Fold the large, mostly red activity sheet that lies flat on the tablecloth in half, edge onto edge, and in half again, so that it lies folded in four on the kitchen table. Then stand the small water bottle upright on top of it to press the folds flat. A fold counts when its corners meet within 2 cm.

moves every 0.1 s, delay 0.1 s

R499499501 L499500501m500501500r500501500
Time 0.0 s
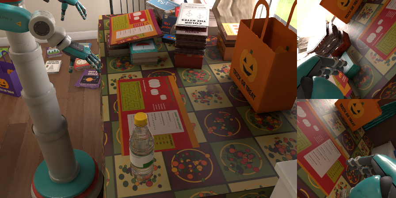C538 R453603415500600500599500514063t510492581i514569582m503570583r492570580l481569568e387547405 L432595489500600500401500486063t510508581i514431582m503430583r492430580l481431568e386571531

Lm500511500r500510500l500508504
Lm500521500r500519501l499512505
Lm499517502r499521501l498520506
Lm500521495r500521497l499521503
Lm501520492r501521494l503520500
Lm501519490r502519491l506518497
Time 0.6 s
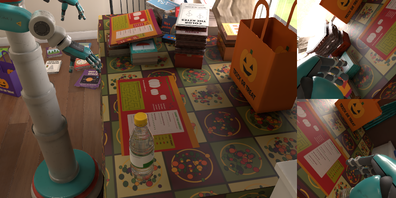C538 R453603415500600500599500514063t510492581i514569582m503570583r492570580l481569568e387547405 L432595489500600500401500486054t510508581i514431582m502456581r491456580l480455574e386571531

Lm501516488r502517489l507517494
Lm501514486r502515487l505513493
Lm500510486r502512485l504509494
Lm500505489r501508487l502505495
Lm500501491r500504490l502503495
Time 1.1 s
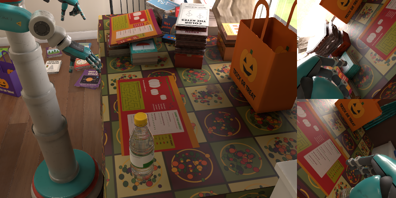C538 R453603415500600500599500514063t510492581i514569582m503570583r492570580l481569568e387547405 L432595489500600500401500486043t510508581i514431582m504480561r494481561l487477566e386571531

Lm500499493r500500492l502502495
Lm500498493r500499493l502502495
Lm500498494r500498494l502501495
L498499501m500498495r500498494l501501494
L497499502r499497495l501501494
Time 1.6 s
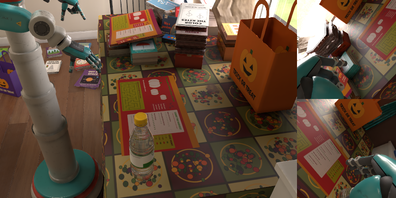C538 R453603415500600500599500514063t510492581i514569582m503570583r492570580l481569568e387547405 L432595489500600500401500486044t510508581i514431582m504478550r494482549l489481558e386571531

Lr499497495l501500494
Lr499497496l501500494
Ll501499494
Lr500499499l500499494
Ll500499495
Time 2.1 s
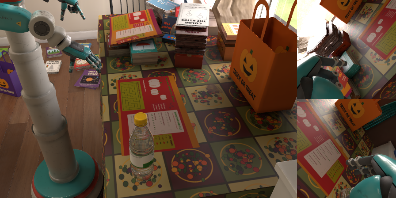C538 R453603415500600500599500514063t510492581i514569582m503570583r492570580l481569568e387547405 L431595489499600500401499486044t510508581i514431582m504477548r493477542l488481548e385571531

L501500498500502500500l500498495
L504503493500507501500l500498495
L509507487499513502500l500497495e518498499
L514510482499518503500l500498496e528495500
L518512479500521504500e535491499
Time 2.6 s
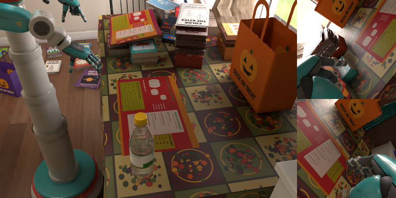C538 R453603415500600500599500514063t510492581i514569582m503570583r492570580l481569568e387547405 L434597484497600500400497499044t510508581i514431582m504477548r494477542l487478540e392570531

L522513479500523505500e539487498
L526512483500522506500e542483498
L531508490500519506500e544477498
L537502496499515506500e543472497
L542495503498510504500e540467497
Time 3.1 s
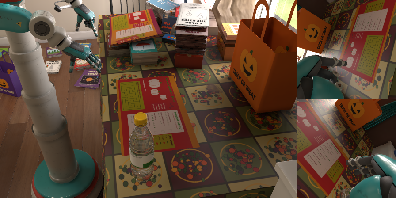C538 R453603415500600500599500514063t510492581i514569582m503570583r492570580l481569568e387547405 L449603475488599503408487537044t510508581i514431582m504477548r494477542l487477539e414560529

L547486507496505502500e536464496
L550477511495501499500e531463495
L550470512495497496500e524465495
L545467513494495494500e519468496
L537468512494495493500e514473496
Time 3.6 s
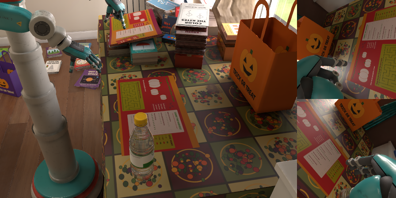C538 R453603415500600500599500514063t510492581i514569582m503570583r492570580l481569568e387547405 L475593479488599497409491541044t510508581i514431582m504477548r494477542l487477539e429542527

L527474510496496494500e509480496
L515483506497497496500e505489495
R498499501 L505492503
hold
hold
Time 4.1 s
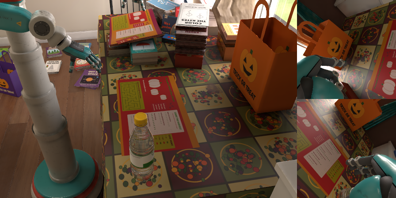C538 R453603415500600500599500514063t510492581i514569582m503570583r492570580l481569568e387547405 L487584482496599490407500537044t510508581i514431582m504477548r494477542l487477539e432536526

hold
hold
L496499501
L495499501
hold
hold
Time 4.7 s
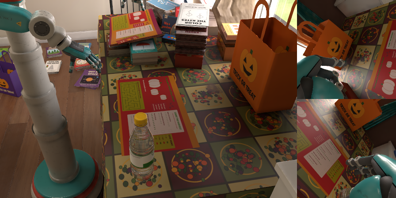C538 R453603415500600500599500514063t510492581i514569582m503570583r492570580l481569568e387547405 L486584481496599490407500537044t510508581i514431582m504477548r494477542l487477539e432536527

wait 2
Ri499500500m500492501r500496501l500499500
Ri497500500m500471492r500478499l501488504
Ri497500500m501462476r501460483l503468500
Ri497500500m502470470r501464468l505459483
Rm501487477r502480466l503471470
Rr501495479l501489472
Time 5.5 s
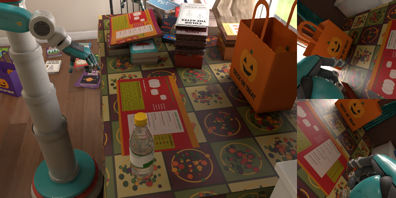C538 R453603415500600500599500514048t510492581i510569582m504530558r493528558l485530561e387547405 L486584481496599490407500537044t510508581i514431582m504477548r494477542l487477539e432536527

Rm500499495l500499487
Rm500500496l501500496
R498499502501501500500r500500499l501500498
R498498506506504499500m500500499l500500499
R497497514516509499500e499500499
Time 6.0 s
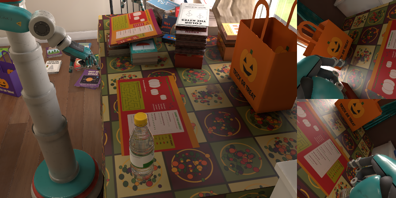C538 R453603415500600502599500513047t510492581i510569582m504529549r494526544l486525540e386547405 L486584481496599490407500537044t510508581i514431582m504477548r494477542l487477539e432536527

R497494522528517499500e498498498
R497489527539526500500e496497499
R498484527549534501500e494497499
R500480522557541504500e493497499
R501477512563547507500e492496499
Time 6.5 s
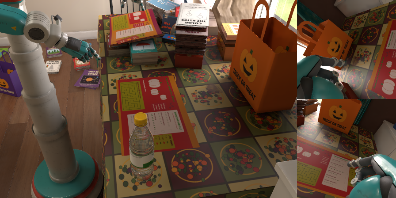C538 R453597428516577561595505468047t510492581i510569582m504529549r494527544l486525540e382545405 L486584481496599490407500537044t510508581i514431582m504477548r494477542l487477539e432536527

R501478499567553509500e491495499
R500484485567556511500e491495499
R496492473564558512500
R489501465559557511500e491495499
R481510463551555511500e491496500
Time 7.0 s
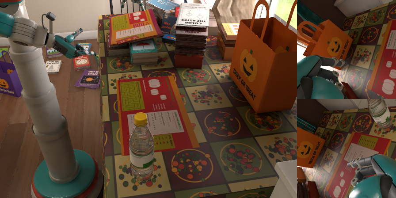C538 R455587421584499554534579450047t510492581i510569582m504529549r494527544l486525540e377542404 L486584481496599490407500537044t510508581i514431582m504477548r494477542l487477539e432536527

R477514467542549509500e493495500
R476514473533541507500e496495499
R479512481523531505500e498497499
R485508489513519504500e500498499
R492503496505508502500e501498499
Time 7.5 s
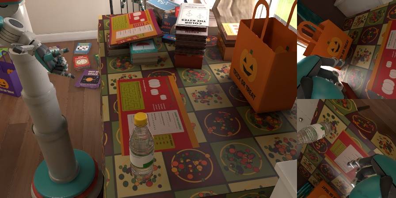C538 R444594405598499478501600498047t510492581i510569582m504529549r494527544l486525540e374540404 L486584481496599490407500537044t510508581i514431582m504477548r494477542l487477539e432536527

hold
R499499501500500500500
hold
hold
R499501501 L498501501
R498505501e498508502 L498505501e499510498
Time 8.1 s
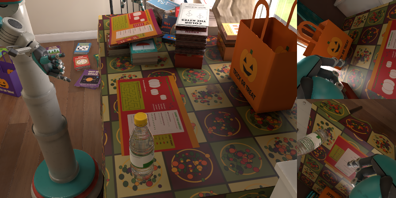C538 R443595404597500474500600500047t510492581i510569582m504529549r494527544l486525540e374540404 L486584481496599490407500537044t510508581i514431582m504477548r494477542l487477539e432536527

R498509501e497514502 L498509501e498517499
R499513501e498518502 L498513501e498522499
R499518501e499521502 L498518501e498525498
R499522501e499525503 L498522501e498527497
R499525500e499528505 L498525501e498528496
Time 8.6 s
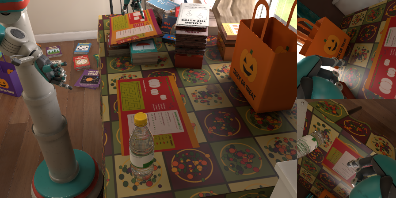C538 R443604404597500475500600500047t510492581i510569582m504529549r494527544l486525540e372551406 L486593482496599490407500537044t510508581i514431582m504477548r494477542l487477539e431548527

R498526500e499528504 L498526501e498527495
R498523501e500524502 L498523501e499525497
R499520501e501522501 L498520501e500524498
R499519501e501522501 L498520502e500524498
R499519501e501521500 L498519501e500523499
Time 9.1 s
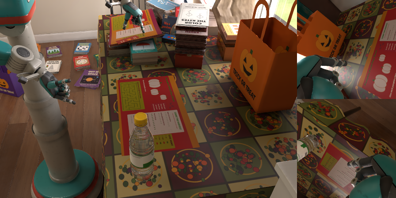C538 R443617404597500475500600500047t510492581i510569582m504529549r494527544l486525540e371564408 L486606482496599490407500537044t510508581i514431582m504477548r494477542l487477539e430562526

R499520501e501521500 L498519501e500523499
R498521501e501522501 L498520501e500524498
R498520501e500521501 L498520501e500523498
R499518501e501520500 L498519501e500522498
R499518501e501520500 L498518501e500522498
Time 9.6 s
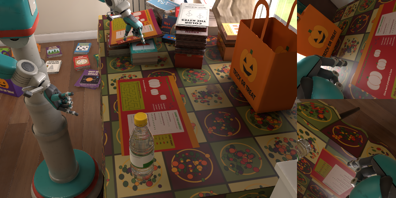C538 R443628404597500475500600500047t510492581i510569582m504529549r494527544l486525540e371575408 L486617482496599490407500537044t510508581i514431582m504477548r494477542l487477539e430575526

R499520500e501521501 L498519501e500522498
R499520500e501521501 L498519501e500522498
R499518501e501520500 L498518501e501521498
R498517501e501519500 L498518501e501521499
R498518501e501520500 L499519501e501522498
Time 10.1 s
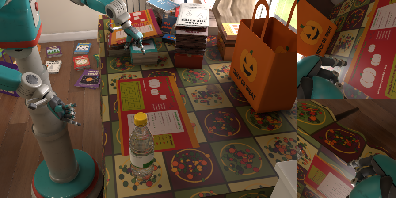C538 R443638404597500475500600500047t510492581i510569582m504529549r494527544l486525540e370586409 L486628482496599490407500537044t510508581i514431582m504477548r494477542l487477539e429587526

R499519501e501521500 L499519501e501523498
R499521501e501522501 L498520501e500524498
R499520500e501521501 L498519501e500523498
R499519500e501520501 L498519501e501522498
R499518501e501520500 L498518501e501522498
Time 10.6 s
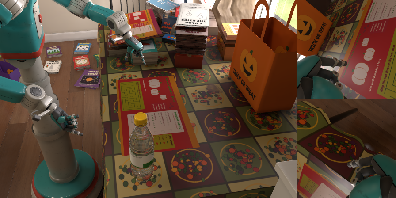C538 R443649404597500474500600500047t510492581i510569582m504529549r494527544l486525540e370597410 L486639482496599490407500537044t510508581i514431582m504477548r494477542l487477539e429600526

R499519501e501520501 L499519501e501523498
R499519501e501521501 L499519501e501523498
R499517501e501519500 L498516501e501523499
R498512501e501515498 L498512501e501522499
R498508500e501510498 L499508501e500516498
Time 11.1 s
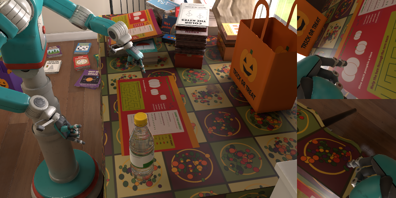C538 R443659404597500474500600500047t510492581i510569582m504529549r494527544l486525540e370607410 L486648482496599490407500537044t510508581i514431582m504477548r494477542l487477539e429612526

Re501505499 Le500507497
hold
R499500501 L498500501
hold
hold
L502509498
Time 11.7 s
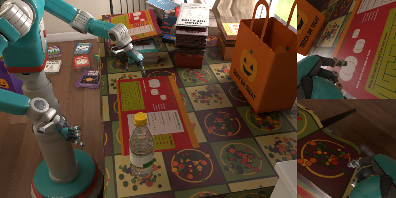C538 R443660404597500475500600500047t510492581i510569582m504529549r494527544l486525540e369608410 L486649482496599490407500537044t510508581i514431582m504477548r494477542l487477539e429614526

L506519495e504493486
L505520496501500499500e505491486
L503517499e503493489
L500513500e502496491
L499509501e501498494
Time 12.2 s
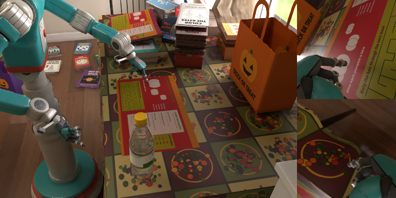C538 R443660404597500475500600500047t510492581i510569582m504529549r494527544l486525540e369608410 L489658480496600491407500537044t510508581i514431582m504477548r494477542l487477539e430612520

L498504501
hold
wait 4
L499498501
hold
hold
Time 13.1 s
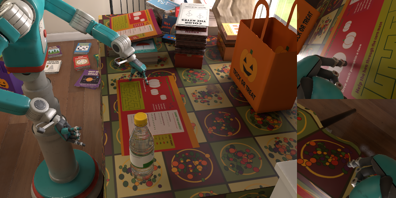C538 R443660404597500475500600500047t510492581i510569582m504529549r494527544l486525540e369608410 L489659480497600491407500537044t510508581i514431582m504477548r494477542l487477539e431611520

hold
L498501500
L498503501
L498502501
hold
hold
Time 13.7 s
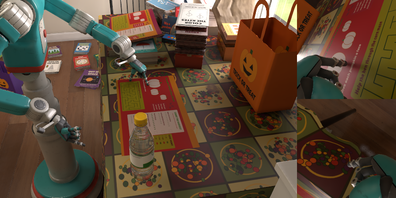C538 R443660404597500475500600500047t510492581i510569582m504529549r494527544l486525540e369608410 L489660480496600491407500537044t510508581i514431582m504477548r494477542l487477539e430611519

L498502501
L498504501
L498504502
Lt499499500
Lt499497501
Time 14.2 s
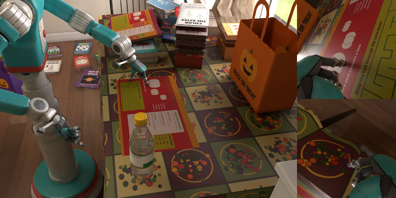C538 R443660404597500475500600500047t510492581i510569582m504529549r494527544l486525540e370608410 L489660480497600491407500537044t510508581i514431582m504477548r494477542l487477539e431611518

Lt499494501
L497504502t498491502e501499503
L488504505t498489502e498505520
L477504509500501500500t498485502e493512533
L470504512t497487501
L469506513500502500500t496498500
